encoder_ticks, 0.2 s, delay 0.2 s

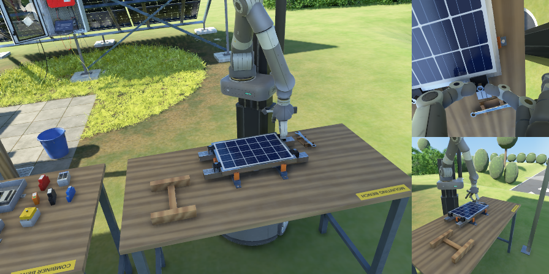R joints -31 32 37 142 -67 25 -94, 188 295 86, 0 0 -100, -87 -50 0, 15, tips 0 -20 158, 30 125 157, 0 18 160, -30 125 157. Torso joints 865. Base. Camera 1420 777 869, -67 -53 -51, -58 81 -9
1695,2415,2469,3669,1286,2330,983,15,0,-20,158,30,125,157,0,18,160,-30,125,157,865,0,0,2048

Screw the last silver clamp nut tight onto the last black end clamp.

1756,2444,2536,3668,1211,2378,556,10,0,-17,158,30,124,157,0,16,161,-30,124,157,865,0,0,2048
